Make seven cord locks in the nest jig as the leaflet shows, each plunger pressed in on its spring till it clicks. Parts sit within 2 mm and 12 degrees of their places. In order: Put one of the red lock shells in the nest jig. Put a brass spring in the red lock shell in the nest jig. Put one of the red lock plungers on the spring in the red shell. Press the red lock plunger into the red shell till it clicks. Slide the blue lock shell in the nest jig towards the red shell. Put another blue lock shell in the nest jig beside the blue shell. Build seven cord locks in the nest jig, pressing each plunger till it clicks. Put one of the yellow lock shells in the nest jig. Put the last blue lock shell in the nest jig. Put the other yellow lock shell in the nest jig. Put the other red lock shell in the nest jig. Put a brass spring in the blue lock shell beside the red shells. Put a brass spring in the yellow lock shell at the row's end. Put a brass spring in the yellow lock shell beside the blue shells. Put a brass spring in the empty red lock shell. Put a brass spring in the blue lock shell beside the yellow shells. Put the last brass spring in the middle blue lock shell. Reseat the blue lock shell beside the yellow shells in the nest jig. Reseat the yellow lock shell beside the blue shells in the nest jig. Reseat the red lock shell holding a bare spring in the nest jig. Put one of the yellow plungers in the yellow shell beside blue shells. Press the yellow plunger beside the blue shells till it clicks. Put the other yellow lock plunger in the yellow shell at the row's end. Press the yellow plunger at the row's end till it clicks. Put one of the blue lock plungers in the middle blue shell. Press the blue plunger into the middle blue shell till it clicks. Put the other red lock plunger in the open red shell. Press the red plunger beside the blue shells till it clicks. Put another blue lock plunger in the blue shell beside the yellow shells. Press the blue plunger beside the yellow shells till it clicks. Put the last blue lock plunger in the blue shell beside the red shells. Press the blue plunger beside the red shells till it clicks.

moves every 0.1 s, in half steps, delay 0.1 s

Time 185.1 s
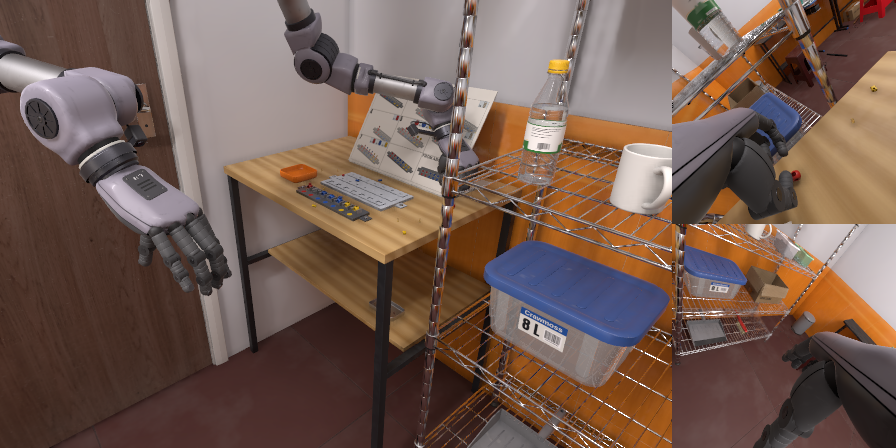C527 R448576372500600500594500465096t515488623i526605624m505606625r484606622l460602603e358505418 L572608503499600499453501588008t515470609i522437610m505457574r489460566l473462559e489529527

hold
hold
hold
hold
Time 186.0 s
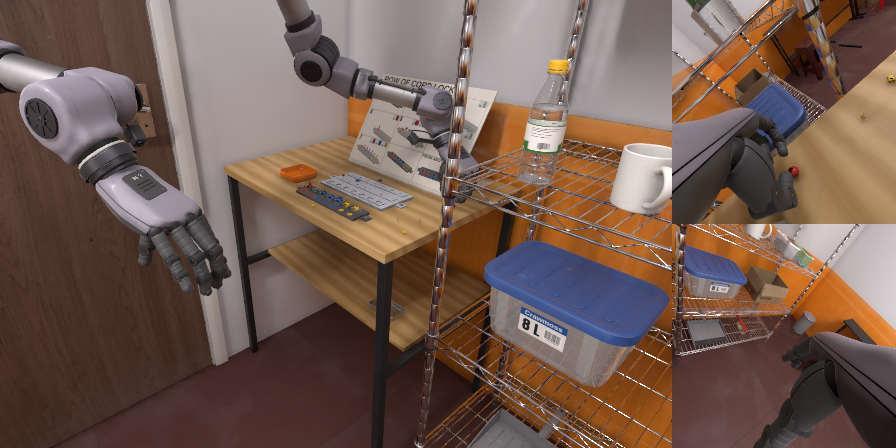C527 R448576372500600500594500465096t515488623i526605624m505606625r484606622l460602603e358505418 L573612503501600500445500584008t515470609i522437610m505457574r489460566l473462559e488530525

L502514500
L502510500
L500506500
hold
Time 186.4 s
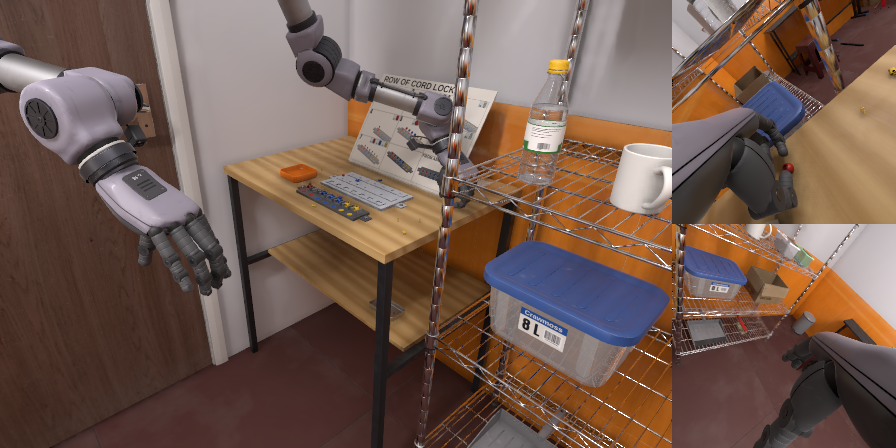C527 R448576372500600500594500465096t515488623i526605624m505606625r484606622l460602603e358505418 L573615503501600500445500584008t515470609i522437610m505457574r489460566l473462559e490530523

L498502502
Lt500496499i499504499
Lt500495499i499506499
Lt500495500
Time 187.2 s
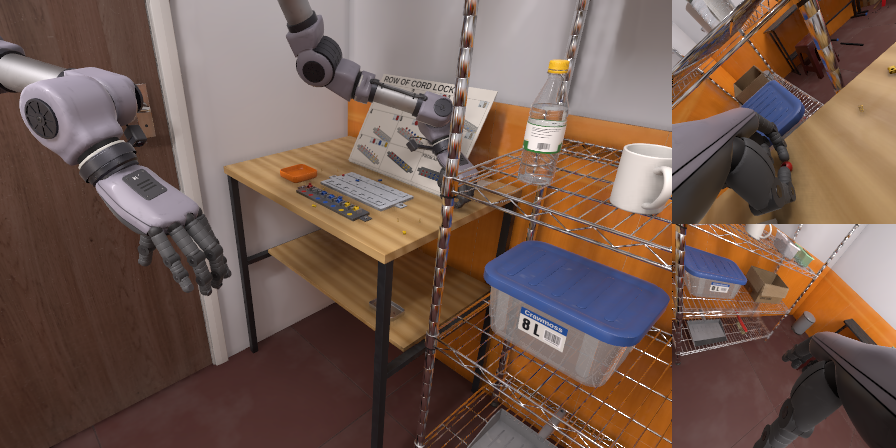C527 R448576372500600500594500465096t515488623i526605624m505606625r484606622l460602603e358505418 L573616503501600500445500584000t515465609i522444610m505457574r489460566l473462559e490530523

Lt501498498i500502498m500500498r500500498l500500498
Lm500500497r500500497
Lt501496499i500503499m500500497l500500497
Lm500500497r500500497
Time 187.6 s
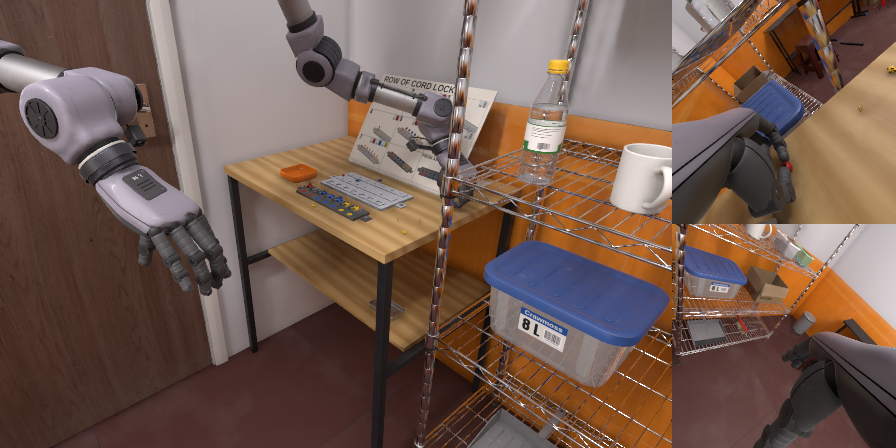C527 R448576372500600500594500465096t515488623i526605624m505606625r484606622l460602603e358505417 L573616503501600500445500584000t515465608i522444609m505456572r489460563l473462557e490530523

Li500504498m500500497r500500497l500500498
Lm500500497l500499498
L500494500m500500497r500499498
L500482500
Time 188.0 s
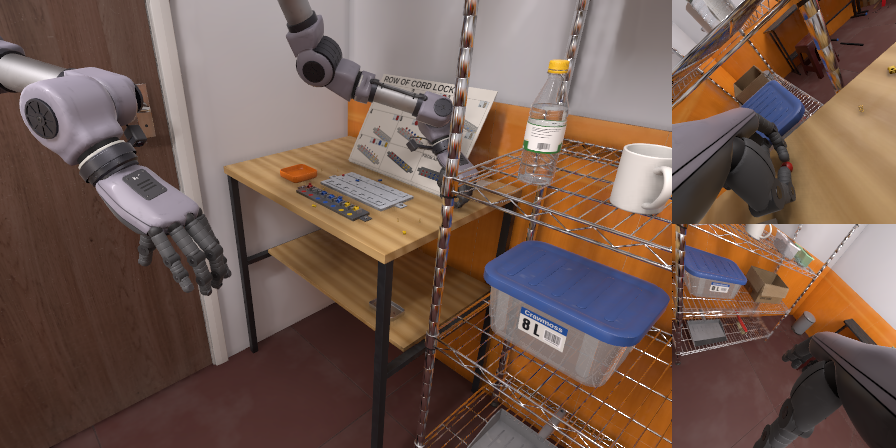C527 R448576372500600500594500465096t515488623i526605624m505606625r484606622l460602603e358505417 L573616503501600500445500584000t515465608i522444610m505456568r489459560l473462555e490530523

L489472504500504500500
L470466509500512500500
L446470514500522502500
L427476519500530502500
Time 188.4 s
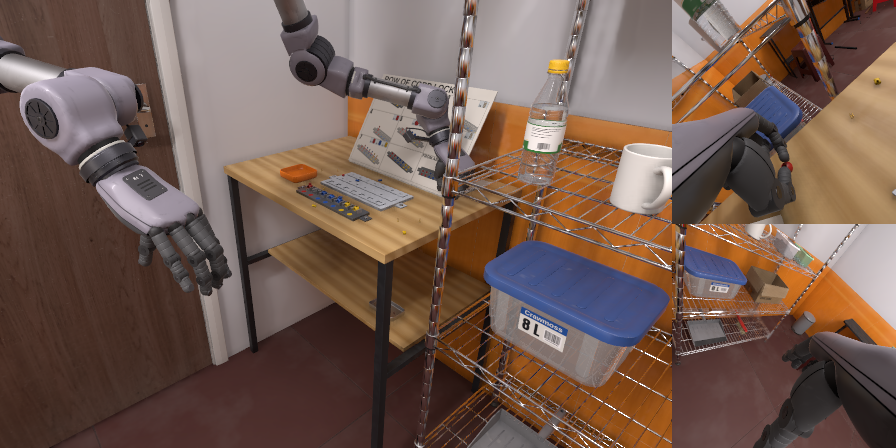C527 R448576372500600500594500465096t515488623i526605624m505606625r484606622l460602603e358505417 L569610504501600501450500587000t515465609i522444610m505456567r488459559l473461554e485530527

L417482521498536502500
L412488522498538502500
L414492523500538502500
L415492521500538500500
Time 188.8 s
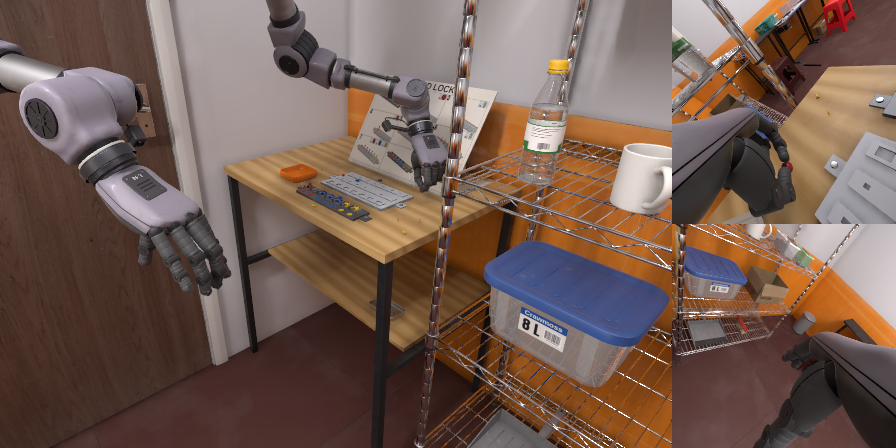C527 R448576372500600500594500465096t515488623i526605624m505606625r484606622l460602603e358505417 L550606509500600501476500597000t515465609i522445610m505456567r488459559l473461554e473526542

L414494523498538502500
L412496524498538502500
L416498523500536502500
L412500522500536502500
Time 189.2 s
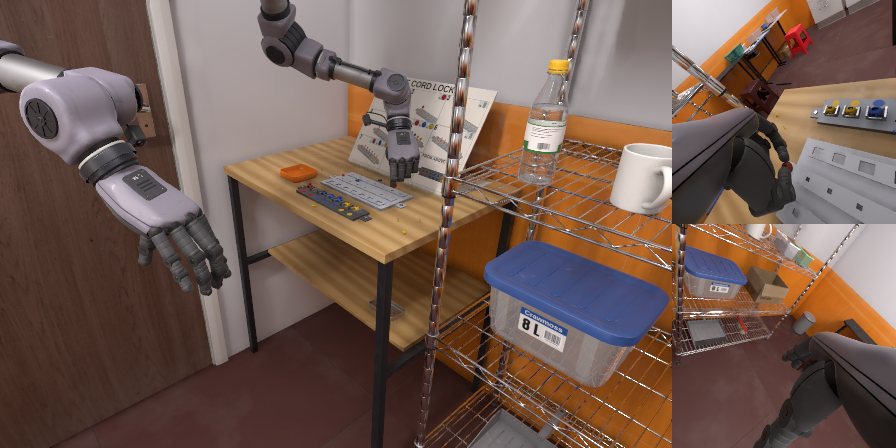C527 R448576372500600500594500465096t515488623i526605624m505606625r484606622l460602603e358505417 L534605513501600500500500600000t515465609i522445610m505456567r488459559l473461554e467522550

L415500521500536502500
L414500523500538502500
L414502523500538502500
L414504523500536502500
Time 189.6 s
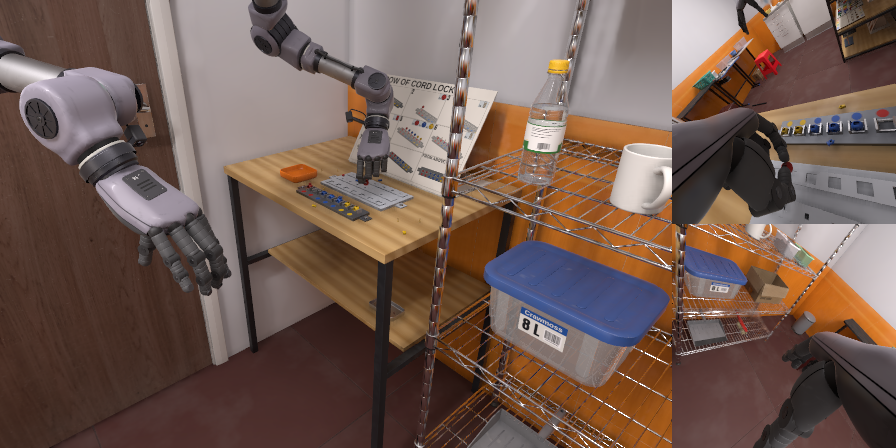C527 R448576372500600500594500465096t515488623i526605624m505606625r484606622l460602603e358505417 L516605518500600500526500597000t515465609i522445610m505456567r488459559l473461554e459516557

L414506523500536500500
L414506523500536500500
L417508521500536502500
L425510520500532502500
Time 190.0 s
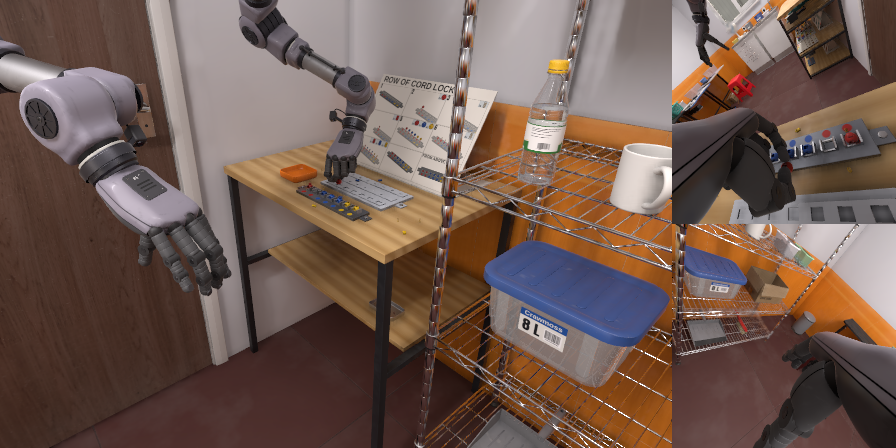C527 R448576372500600500594500465096t515488623i526605624m505606625r484606622l460602603e358505417 L498606523501600500550500586000t515465609i522445610m505456567r488459559l473461554e452512561

L438514515500526502500
L453516512500520500500
L472514507500514500500
L487510504
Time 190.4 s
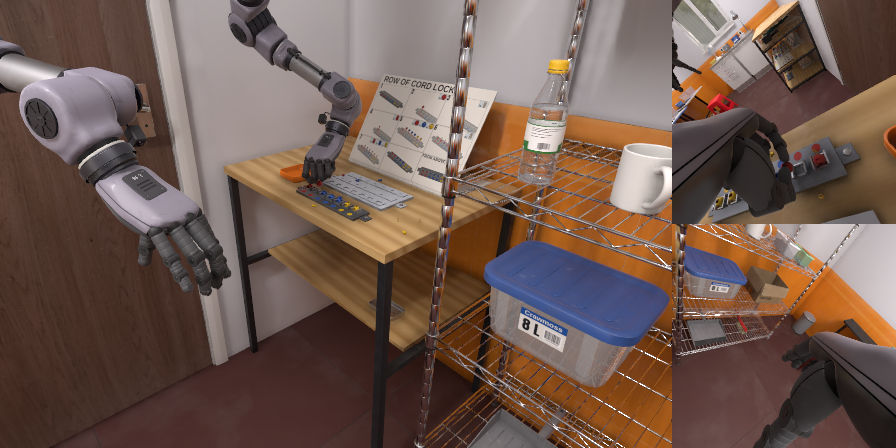C527 R448576372500600500594500465096t515488623i526605624m505606625r484606622l460602603e358505418 L486609526500600500565500576000t515465609i522445610m505456567r488459559l473461554e445511560

hold
hold
L500500500
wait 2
L500502500
L500508500
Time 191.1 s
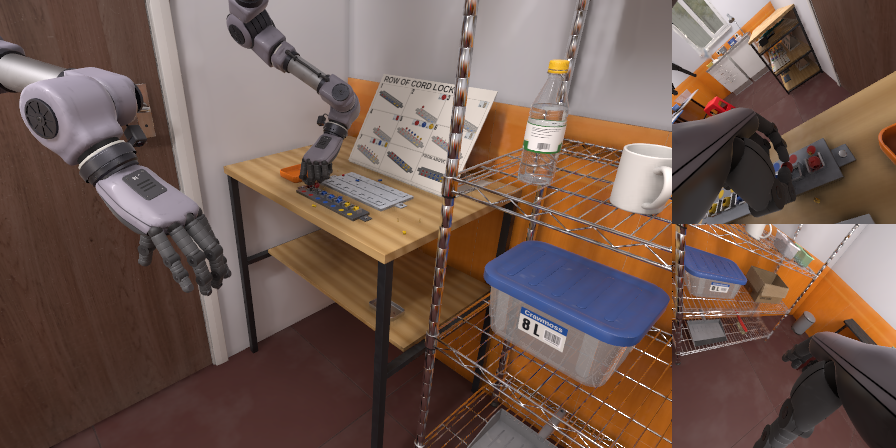C527 R448576372500600500594500465096t515488623i526605624m505606625r484606622l460602603e358505418 L485610526500600500566500575000t515465609i522445610m505456567r488459559l473461554e444512559

L500512500
L500512500
L500510502
L500510502
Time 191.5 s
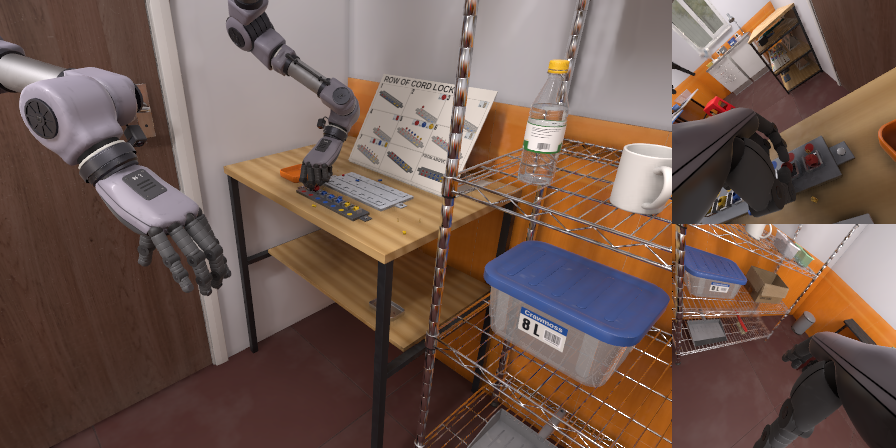C527 R448576372500600500594500465096t515488623i526605624m505606625r484606622l460602603e358505418 L485612526500600500566500575000t515465609i522445610m505456567r488459559l473461554e444513557

L500510500
L500508500
L500500500
hold
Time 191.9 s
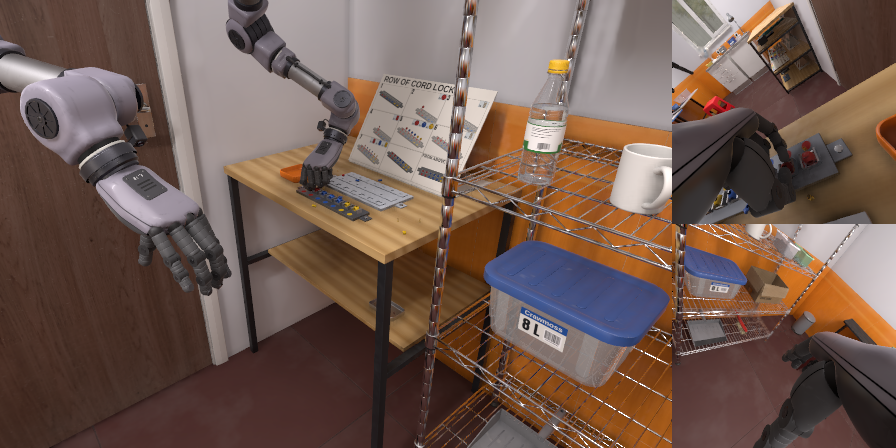C527 R448576372500600500594500465096t515488623i526605624m505606625r484606622l460602603e358505418 L485613526500600500566500575000t515466609i522445609m505456567r488459559l473461554e444514556

hold
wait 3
Lt500497498l500500499
Lt500498499i500502499
Lt501500500i500499500l500500501
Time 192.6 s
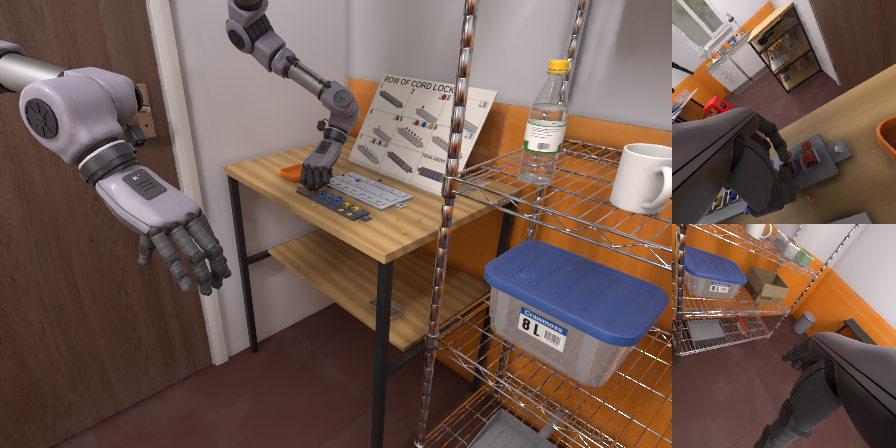C527 R448576372500600500594500465096t515488623i526605624m505606625r484606622l460602603e358505418 L485613526500600500566500575000t515466609i522445609m505456567r488459559l473461554e444514556

Lt500501500l500500501
hold
Lt500502500i500498500
Lt500504500i501494500m500500504r500501503l500501502
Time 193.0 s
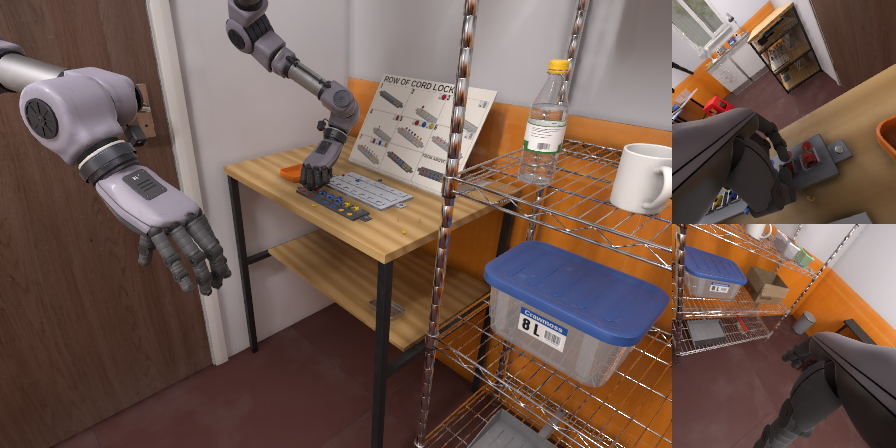C527 R448576372500600500594500465096t515488623i526605624m505606625r484606622l460602603e358505417 L485613526500600500566500575001t515466609i522444609m505456567r488459559l473461555e444514556

Lt500503500m500500505r500501505l500501503
Lm500500506r500501505l500501504
Lr500500504
Lr500500502l500500502
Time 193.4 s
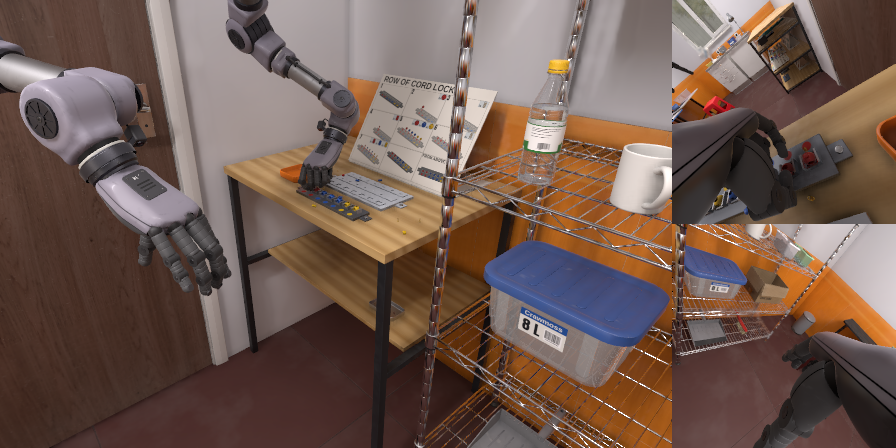C527 R448576372500600500594500465096t515488623i526605624m505606625r484606622l460602603e358505417 L485613526500600500566500575007t515469609i522438609m505457572r489460564l473462557e444514556

L500498500t500499500m500500501
L500494500m500500501
L500486500
L500480500
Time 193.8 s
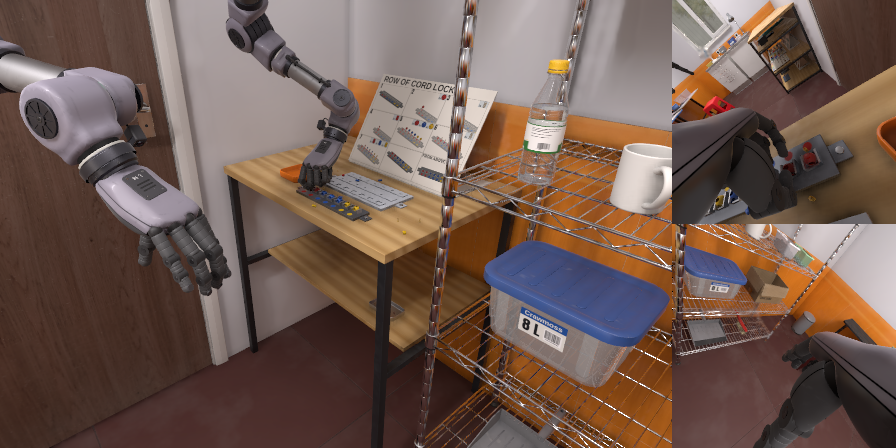C527 R448576372500600500594500465096t515488623i526605624m505606625r484606622l460602603e358505417 L485612526500600500566500575007t515469609i522438609m505457574r489460566l473462559e444514557

L500478500
L500482500
L500490500
hold
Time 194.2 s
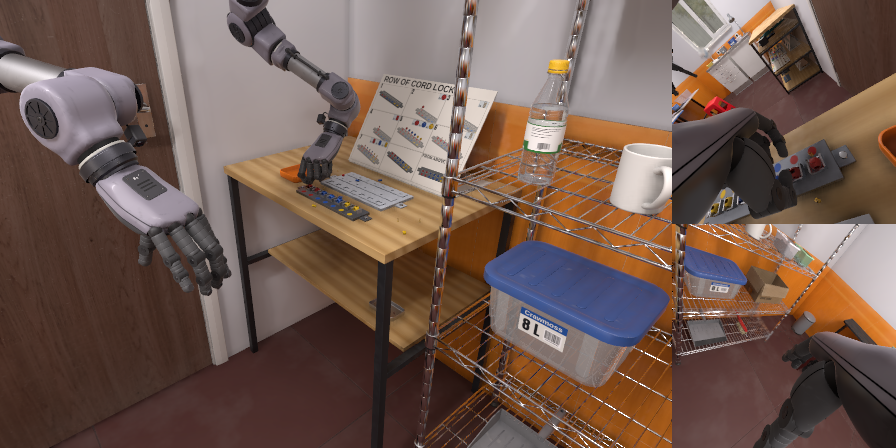C527 R448576372500600500594500465096t515488623i526605624m505606625r484606622l460602603e358505417 L485608526500600500566500575006t515469609i522438609m505457574r489460566l473462559e444511560

L500498500
hold
hold
L500498500
L500488500500498500500
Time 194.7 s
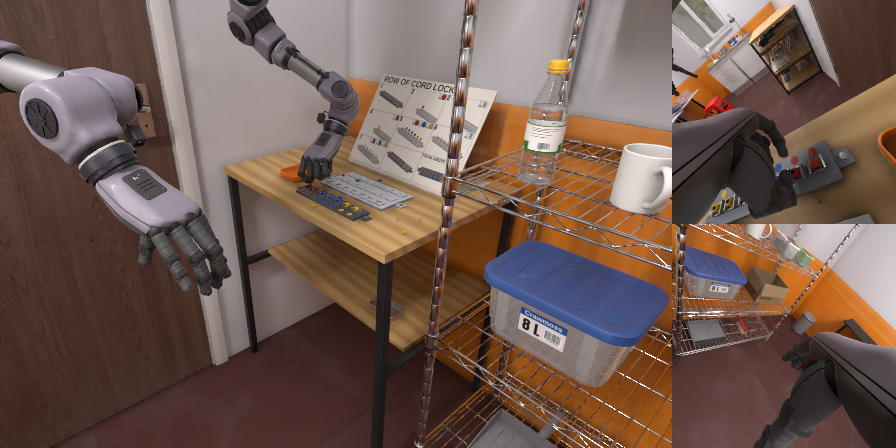C527 R448576372500600500594500465096t515488623i526605624m505606625r484606622l460602603e358505417 L485608526500600500566500575006t515469609i522438609m505457574r489460566l473462559e444510561

L502478502500494500500t500499500i500501500
L503478507500480500500t500499499
L504482509500464500500t501497499i500503499m500500497r500500498l500500498
L506486513500450500500t500500499i500501500m500500501r500500501l500500501
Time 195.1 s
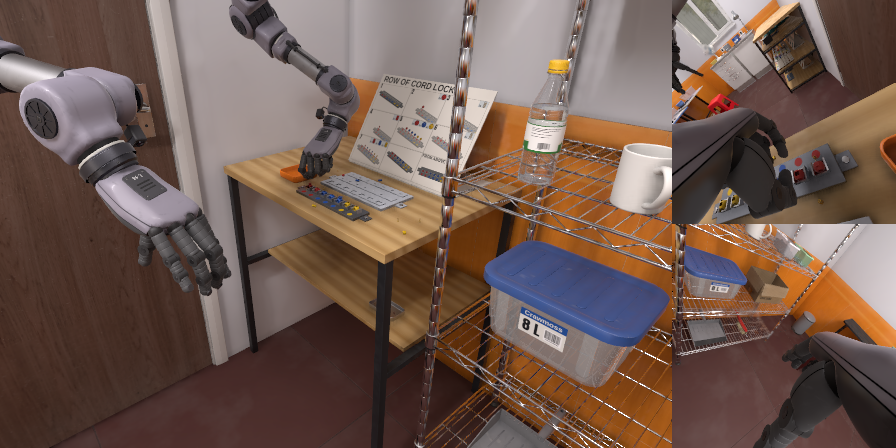C527 R448575372500600500594500465096t515488623i526605624m505606625r484606622l460602603e358505417 L486605527500600500561500579005t515468609i522439609m505457574r489460566l473462559e445505565

L507490516500442500500t500498499i500502499m500500499r500500499l500500499
L509496516500440500500t500500501i500500501m500500502r500500501l500500501
L509500516498438500500t500499500i500501500m500499500
L509502516498438500500t500498499i500502499m500500498r500500498l500500498
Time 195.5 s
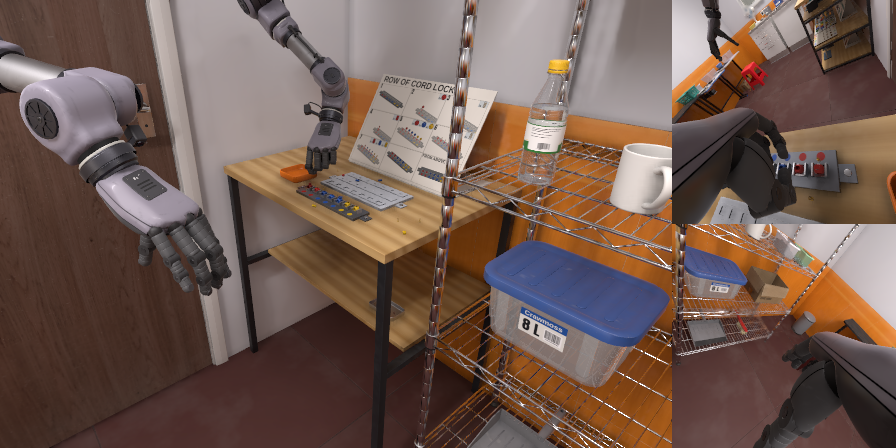C527 R448576372500600500594500465096t515488623i526605624m505606625r484606622l460602603e358505417 L487602529499600501526499597003t516467608i522441609m505457574r489460565l473462559e448493573

L507504518500438500500t500501500i500499500m500500501r500500501l500500501
L507508516500438498500t500501501i500499501m500500501l500500501
L507512516500440498500
L508518514500444500500
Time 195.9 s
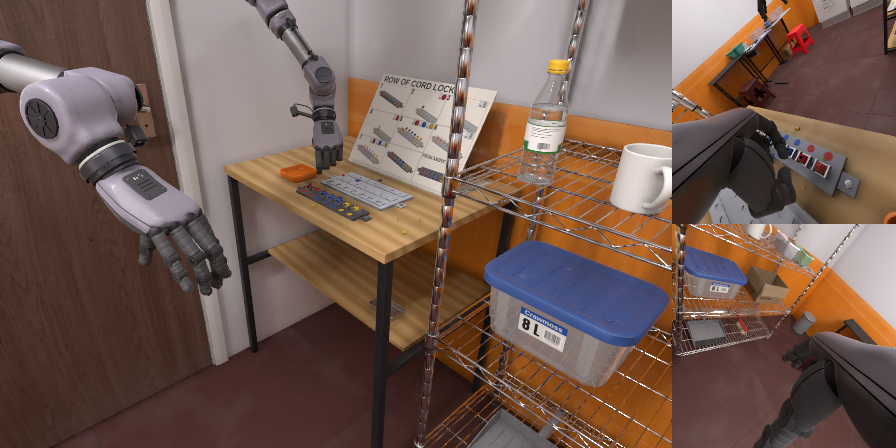C527 R448576372500600500594500465096t515488623i526605624m505606625r484606622l460602603e358505417 L489604533499600500476500597003t516467608i522440609m505456574r489460566l473462560e447487576

L506522511500450500500
L505526507500462498500
L503528505500474498500
L503522505
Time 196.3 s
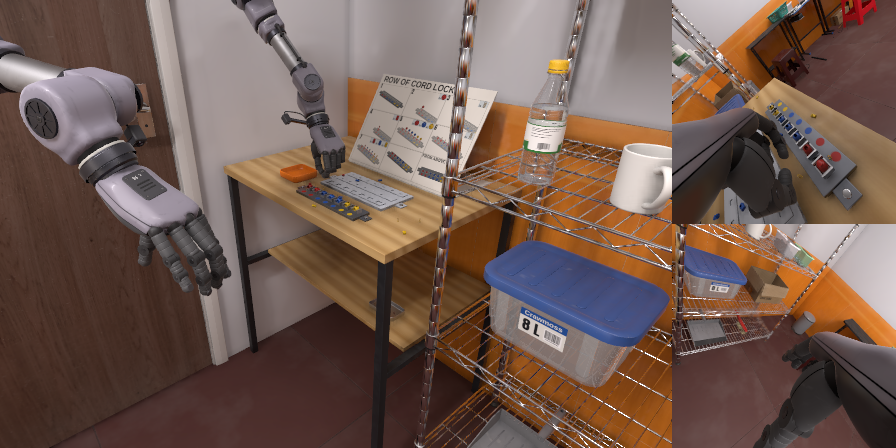C527 R448576372500600500594500465096t515488623i526605624m505606625r484606622l460602603e358505418 L490608535499600500449500586004t516467609i522440610m505456574r489460566l473462560e441490573

L502510502500496500500
hold
hold
L498500500
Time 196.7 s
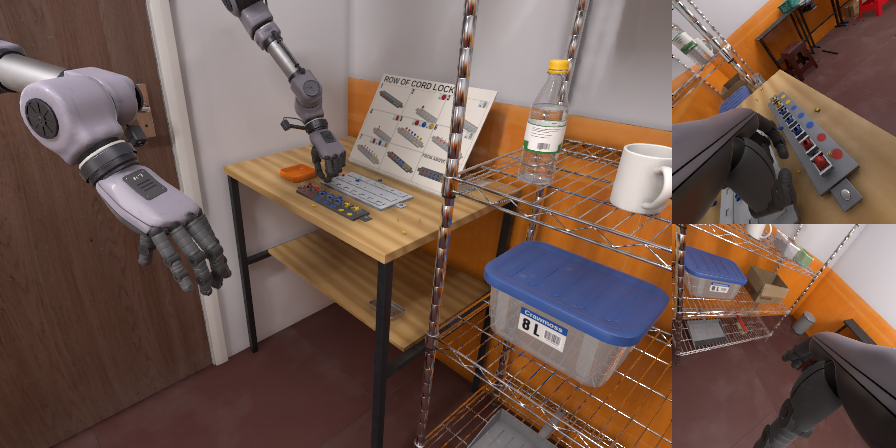C527 R448576372500600500594500465096t515488623i526605624m505606625r484606622l460602603e358505418 L491611536499600500443500582004t516467609i522440610m505456574r489460566l473462560e438494571

hold
L500502500
L500508500500500498500
L500516500
L498520500
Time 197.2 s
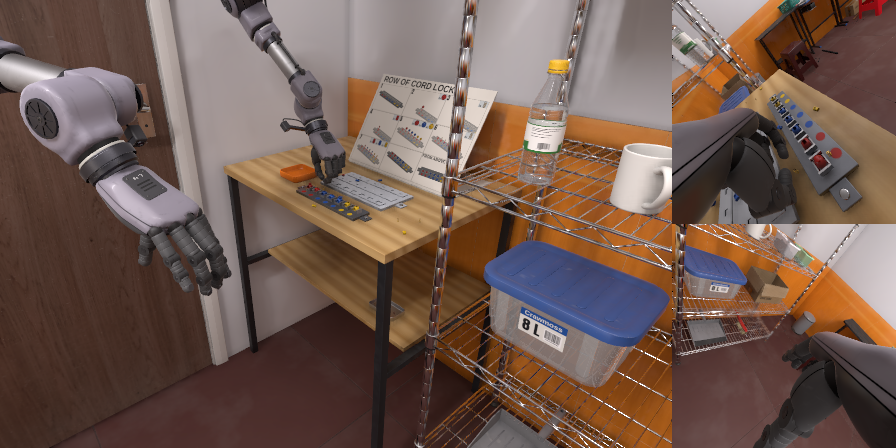C527 R448576372500600500594500465096t515488623i526605624m505606625r484606622l460602603e358505418 L491612536500600500443500582004t516467609i522440610m505456574r489460566l473462560e438494570

L500520500
L500516500
L500514500
L500510500
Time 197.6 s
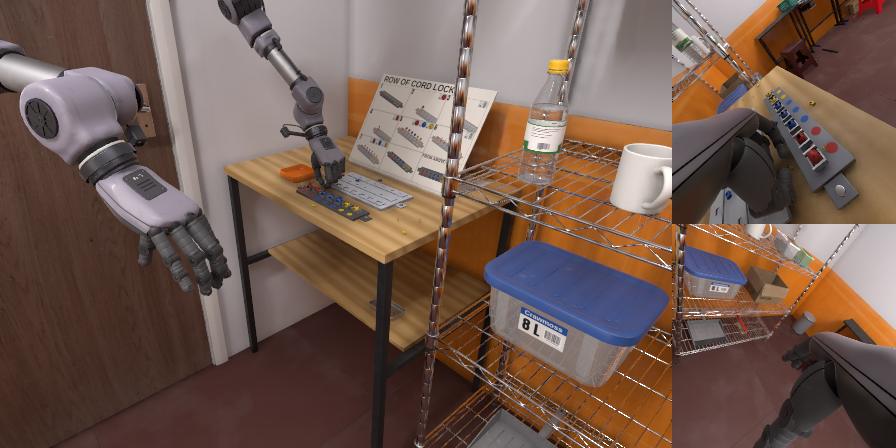C527 R448576372500600500594500465096t515488623i526605624m505606625r484606622l460602603e358505418 L491616536500600500443500582004t516467609i522440610m505456574r489460566l473462560e437499567

L500506502
L500502502
hold
Lt500498500i500502500
Lt500494500i500505500
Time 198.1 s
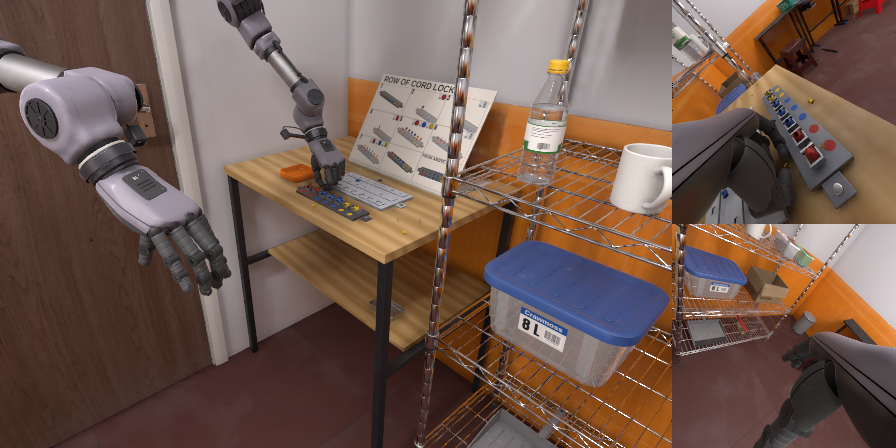C527 R448576372500600500594500465096t515488623i526605624m505606625r484606622l460602603e358505418 L490617536500600500443500582004t516467609i522440610m505456574r489460566l473462560e437499567

Li500505500
Li500505500
Lt500497500i500506500
Lt500497500
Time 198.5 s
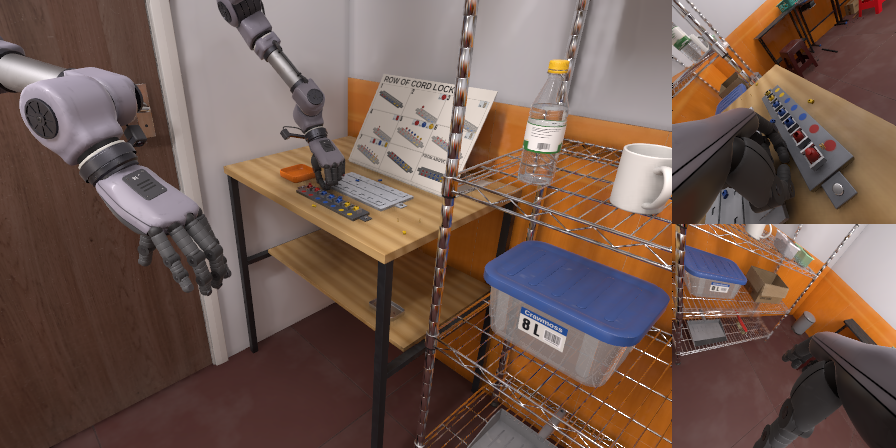C527 R448576372500600500594500465096t515488623i526605624m505606625r484606622l460602603e358505418 L491617536500600500443500582000t516462609i521446610m505456574r489460566l473462560e437499567

Lt500499499
Lt501498498i500502498m500500499r500500499l500500499
Li500503497m500500497r500500497l500500497
Lt501495498i500504497
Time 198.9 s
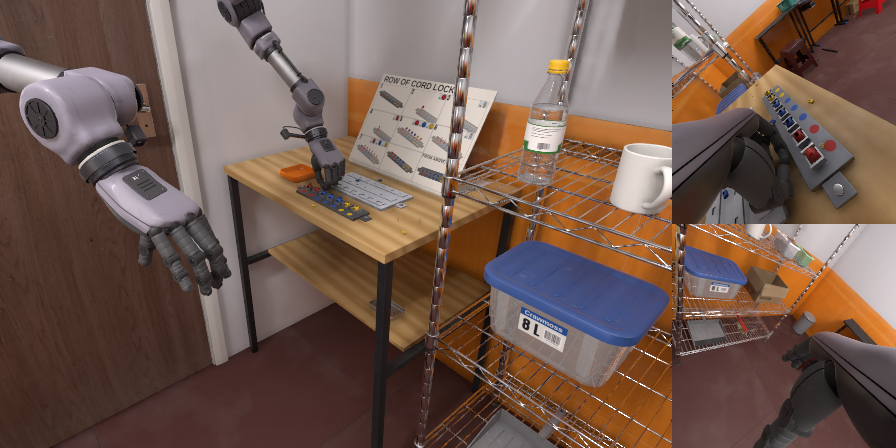C527 R448576372500600500594500465096t515488623i526605624m505606625r484606622l460602603e358505417 L491617536500600500443500582000t515462609i521448610m505456574r489460566l473462559e437499567

Lm500500497r500500497
Lm500500497r500500497l500500498
hold
L500498500t501496498m500500497r500500497l500500498
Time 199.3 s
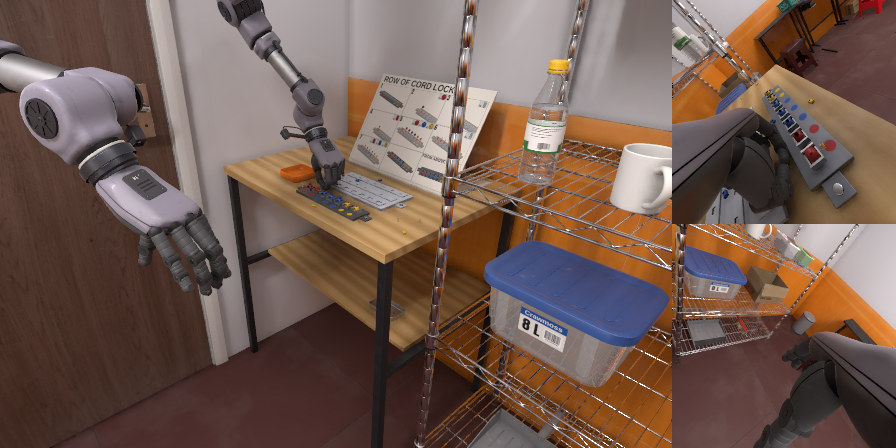C527 R448576372500600500594500465096t515488623i526605624m505606625r484606622l460602603e358505417 L491617536500600500443500582000t515461609i521448610m505456570r489460562l473462556e437499567

L500488498
L501474496500502500500
L503466486500510500500m500500498r500499499l500499499
L506462471500518498500
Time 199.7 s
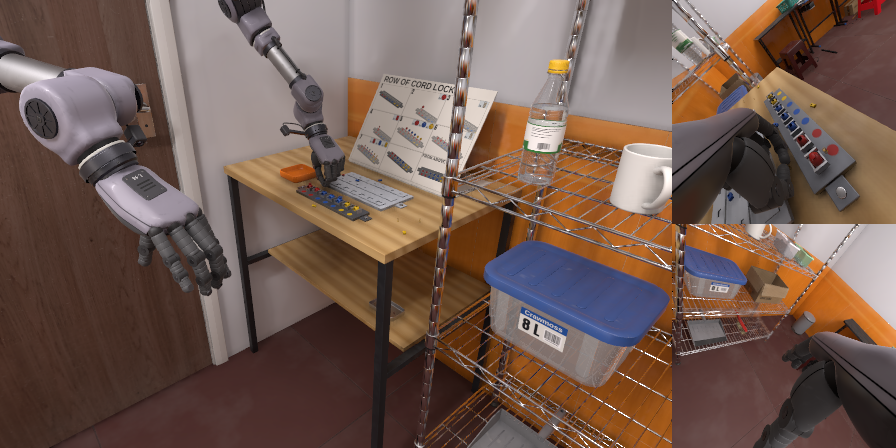C527 R448576372500600500594500465096t515488623i526605624m505606625r484606622l460602603e358505417 L491613535500600500444500583000t515461609i521448610m505456568r489460559l473462555e437497568

L509470455500524500500
L507478450500528500500
L506486458500524500500
L506490471500518500500
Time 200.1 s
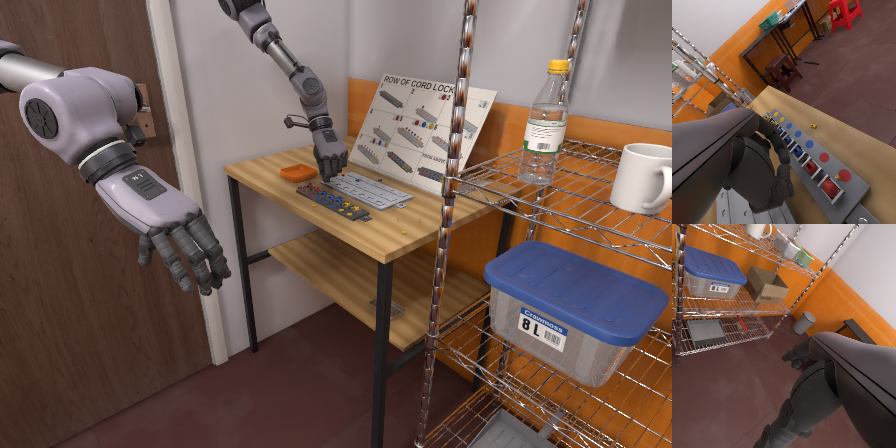C527 R448576371500600500594500465096t515488623i526605624m505606625r484606622l460602603e358505418 L492607527501600500460500592000t515461609i521448610m505456566r488459559l473461554e437496569

L503494484500510500500
L501498492500506500500
hold
hold
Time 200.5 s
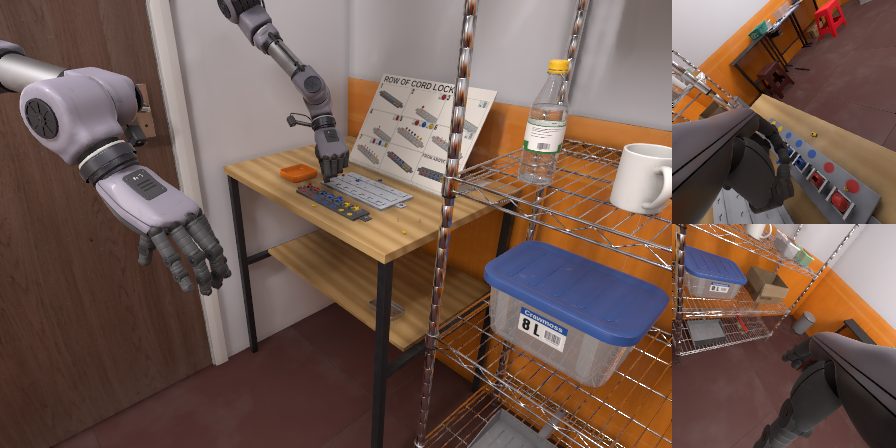C527 R448576372500600500594500465096t515488623i526605624m505606625r484606622l460602603e358505418 L493606524501600500467500594000t515461609i521448610m505456566r488459559l473461554e437497568

hold
L497504493
L496510487
L495516485
L496518489
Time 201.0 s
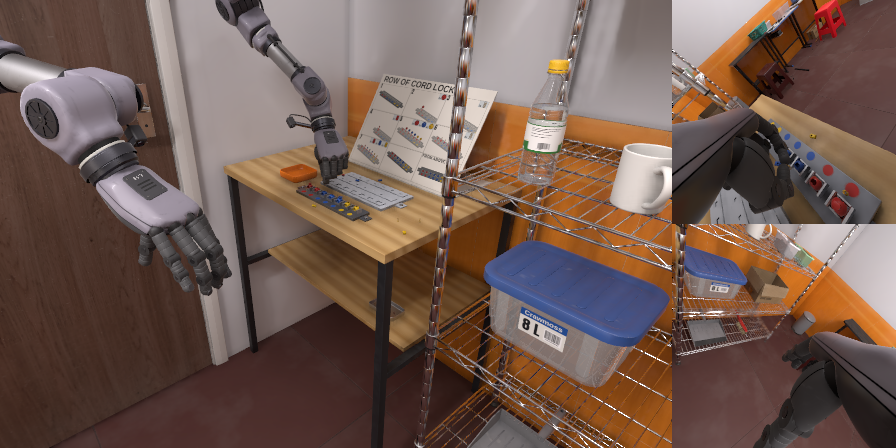C527 R448576372500600500594500465096t515488623i526605624m505606625r484606622l460602603e358505418 L492607522500600500467500594000t515461609i521448610m505456566r488459559l473461554e435499566

L497518493
L499516496
L500512498
L500508500
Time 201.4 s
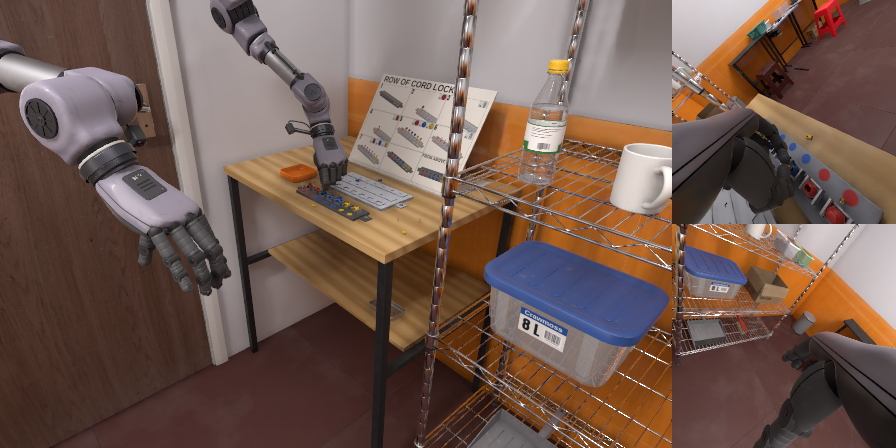C527 R448576372500600500594500465096t515488623i526605624m505606625r484606622l460602603e358505418 L492611520501600500467500594000t515461609i521448610m505456566r488459559l473461554e433503562

L500506500
hold
hold
hold
